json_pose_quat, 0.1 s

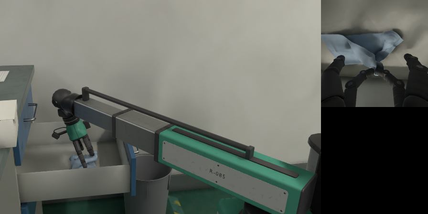R 503 -612 457, -33 1 -95, 10 -99 -5, 126, tips 18 -77 146, 18 77 145, -18 7 143, -18 -8 144. Camera 459 675 1180, -17 -91 -38, -99 16 4
{"arm": {"position": [0.503, -0.612, 0.457], "rotation": [0.014, -0.985, -0.055, 0.165], "gripper": 0.126, "thumb": [0.018, -0.077, 0.146], "index": [0.018, 0.077, 0.145], "middle": [-0.018, 0.007, 0.143], "ring": [-0.018, -0.008, 0.144]}}

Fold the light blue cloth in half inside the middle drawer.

{"arm": {"position": [0.501, -0.614, 0.458], "rotation": [0.003, -0.985, 0.000, 0.171], "thumb": [0.019, -0.077, 0.145], "middle": [-0.018, -0.002, 0.139], "ring": [-0.018, 0.003, 0.139]}}
